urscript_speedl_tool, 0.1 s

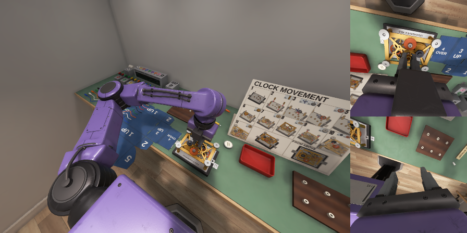R 379 221 60, 0 100 0, 100 0 -8, 62. L 95 424 257, 0 100 0, -81 0 59, 13. Base. Head 32 46. Camera 536, 0 72 69, 100 0 0

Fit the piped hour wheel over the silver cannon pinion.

speedl(in_tool([0.000, 0.000, 0.000, 0.00, 0.00, 0.00]), a=5) # right
rq_move(87) # right
speedl(in_tool([-0.001, -0.001, 0.027, 0.00, 0.00, 0.00]), a=5) # left
rq_move(255) # left
set_base([0.000, 0.000, 0.00])
set_head([0.00, 0.00])
